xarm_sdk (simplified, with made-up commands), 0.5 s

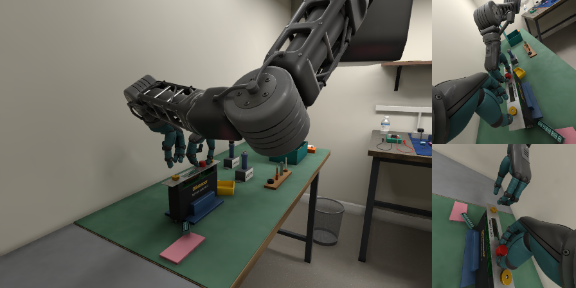R 419 17 154, -1 1 -100, 75 66 0, 25, tips 15 27 125, 24 67 125, 6 67 125, -10 40 66. L 452 162 202, 0 0 -100, 1 100 0, 33, tips 15 -23 124, 24 -71 126, 6 -70 125, -10 -40 66. Base. Camera 125 817 432, 28 -93 -24, -96 -29 -1
right.set_servo_cartesian([418.5, 16.9, 154.0, 180.0, -0.5, 131.3])
right.set_gripper_position(224)
right.move_thumb(14.7, 26.8, 124.7)
right.move_index(23.7, 67.4, 125.5)
right.move_middle(6.0, 66.9, 125.5)
right.move_ring(-10.1, 40.2, 66.3)
left.set_servo_cartesian([452.2, 161.9, 201.7, 179.9, -0.1, 179.7])
left.set_gripper_position(289)
left.move_thumb(15.2, -23.0, 124.4)
left.move_index(23.7, -70.8, 125.5)
left.move_middle(6.1, -70.4, 125.4)
left.move_ring(-10.0, -40.4, 66.2)
base.move(0.0, 0.0, 0.0)

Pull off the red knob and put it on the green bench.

right.set_servo_cartesian([418.6, 16.6, 151.9, 179.9, -0.5, 131.3])
right.set_gripper_position(12)
right.move_thumb(16.3, 48.4, 119.2)
right.move_index(22.5, 53.9, 123.4)
right.move_middle(6.0, 54.5, 122.9)
right.move_ring(-10.1, 40.2, 64.2)
left.set_servo_cartesian([452.1, 161.8, 201.7, 179.9, -0.1, 179.7])
left.set_gripper_position(288)
left.move_thumb(15.3, -22.8, 124.5)
left.move_index(23.6, -70.3, 125.7)
left.move_middle(6.8, -70.5, 125.4)
left.move_ring(-10.0, -40.5, 66.2)
